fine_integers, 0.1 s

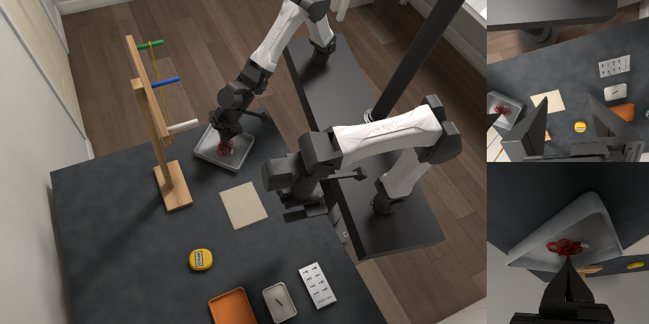R 476 -13 33, 57 27 -77, -21 96 18, 0. L 315 299 193, 2 1 -100, -3 100 1, 75. Camera 580 591 975, -14 -48 -87, -98 20 4
47636,-1279,3303,-1923,24747,3142,0,31544,29934,19326,-456,31229,115,7500

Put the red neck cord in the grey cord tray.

47495,-1371,3206,-1936,24821,3100,0,31545,29940,19326,-459,31229,116,7500
